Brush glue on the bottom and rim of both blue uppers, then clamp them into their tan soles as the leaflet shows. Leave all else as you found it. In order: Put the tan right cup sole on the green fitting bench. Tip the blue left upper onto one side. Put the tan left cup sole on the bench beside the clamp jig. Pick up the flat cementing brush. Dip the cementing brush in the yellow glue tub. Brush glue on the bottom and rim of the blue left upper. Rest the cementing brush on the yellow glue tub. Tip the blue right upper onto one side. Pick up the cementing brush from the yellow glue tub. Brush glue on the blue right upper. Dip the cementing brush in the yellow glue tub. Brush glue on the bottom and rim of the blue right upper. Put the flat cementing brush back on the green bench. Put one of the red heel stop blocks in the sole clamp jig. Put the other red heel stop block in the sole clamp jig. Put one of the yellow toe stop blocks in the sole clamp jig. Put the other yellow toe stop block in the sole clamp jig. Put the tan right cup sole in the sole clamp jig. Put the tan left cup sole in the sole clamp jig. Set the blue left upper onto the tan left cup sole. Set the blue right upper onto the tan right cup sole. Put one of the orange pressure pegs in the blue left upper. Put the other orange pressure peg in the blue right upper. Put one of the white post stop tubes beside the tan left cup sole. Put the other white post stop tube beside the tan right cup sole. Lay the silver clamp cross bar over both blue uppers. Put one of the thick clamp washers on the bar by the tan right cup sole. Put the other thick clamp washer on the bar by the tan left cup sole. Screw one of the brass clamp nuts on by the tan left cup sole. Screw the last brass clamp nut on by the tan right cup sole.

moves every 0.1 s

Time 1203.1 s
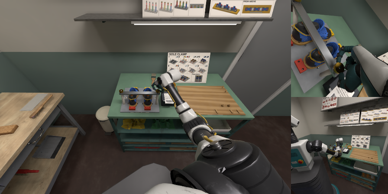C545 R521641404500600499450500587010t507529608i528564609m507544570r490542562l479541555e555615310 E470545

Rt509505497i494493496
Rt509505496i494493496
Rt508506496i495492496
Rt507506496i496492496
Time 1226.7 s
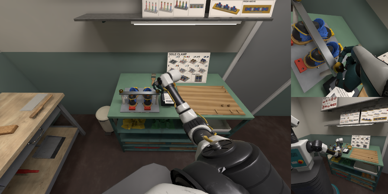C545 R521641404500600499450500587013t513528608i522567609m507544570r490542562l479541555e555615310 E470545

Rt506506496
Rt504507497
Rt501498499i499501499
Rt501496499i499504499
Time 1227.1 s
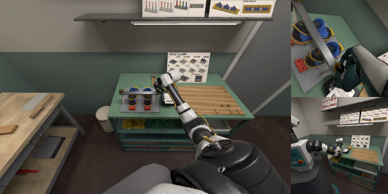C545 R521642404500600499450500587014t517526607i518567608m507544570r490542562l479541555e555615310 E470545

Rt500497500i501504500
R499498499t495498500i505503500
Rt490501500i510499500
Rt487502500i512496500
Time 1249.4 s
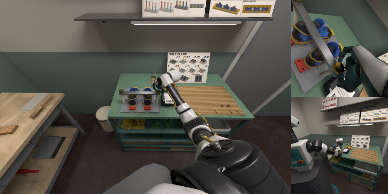C545 R521642404500600499450500587011t508529608i523567609m507545569r490541562l478541556e555615310 E470545

Rt510505496
Rt509505497
Rt505496499i498501499
Rt504495500i499505500
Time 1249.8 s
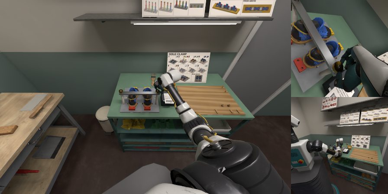C545 R522642404500600499450501587014t514527607i518566608m507545569r490541562l478541556e554615310 E470545

Rt502496500i501505500
Rt496498500i505503500
Rt490501500i510499500
Rt487502500i512496500
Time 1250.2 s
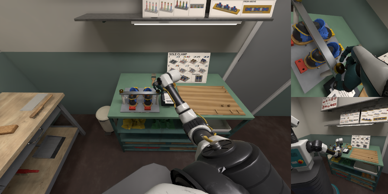C545 R521642404500600499450501587020t512523607i522571608m507545569r490541562l478541556e555615310 E470545

Rt490504500i509495500
Rt497505499i503494499
Rt503509499i498492498
Rt506510498i495490497
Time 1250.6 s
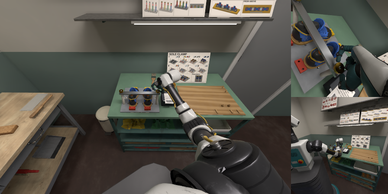C545 R521642404500600499450501587011t504529606i530564607m507545569r490541562l478541556e555615310 E470545

Rt507507499i496493498
Ri496494498
Rt507505498i495495498
Rt507505497
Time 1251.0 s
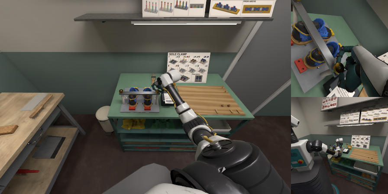C545 R521642404500600499450501587009t506530607i528563608m507545569r490541562l478541556e555615310 E470545

Rt509505497i494495497
Rt510504497i494494496
Rt510504497i494494496
Rt510505497i495492496
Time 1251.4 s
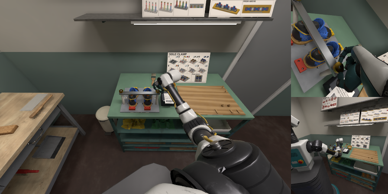C545 R521642404500600499450500587012t509529607i522567608m507545569r490541562l478541556e555615310 E470545

Rt510505497
Rt507504497i499493497
Rt505500499i500498499
Rt504496500i500504500
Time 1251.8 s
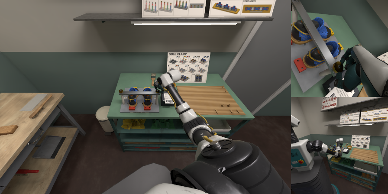C545 R522642404500600499450501587013t513527607i517566608m507545569r490541562l478541556e554615310 E470545

Rt504495500i500505500
hold
hold
hold
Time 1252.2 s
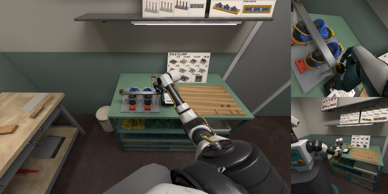C545 R521642404500600499450501587021t517522607i517571608m507545569r490541562l478541556e555615310 E470545

hold
Rm500500501r500500501l500500501
Rt499499500i499501500m500499504r500500502l501498503
Rt499499499m500499505
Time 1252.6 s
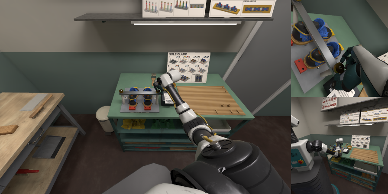C545 R521642404500600499450501587021t517522607i517572608m507544571r490541563l478541557e555615310 E470545

Rt499497499i499503500r500500502l501498503
Rr500500502
Rl500500501
R500499499
